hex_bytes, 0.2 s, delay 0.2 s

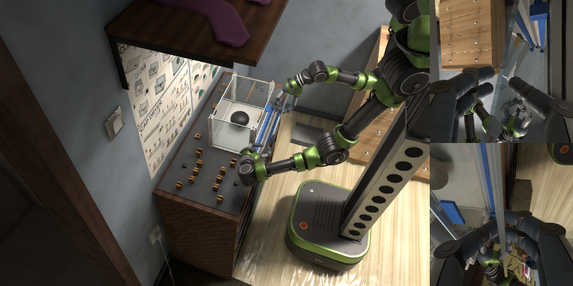R 320 1084 1129, -31 90 -31, 92 21 -33, 0, tips 0 -9 145, 12 8 146, -12 8 146. L 224 1177 964, 64 36 68, -70 -11 71, 17, tips 0 18 145, 12 -16 147, -12 -17 147. Base. Camera 2105, 0 76 65, 100 0 0

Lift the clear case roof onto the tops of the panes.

800800800800800800FEF800800800800800800800800800800800800800800800DED8007E57FF80081B7FF80081D7FD800800800
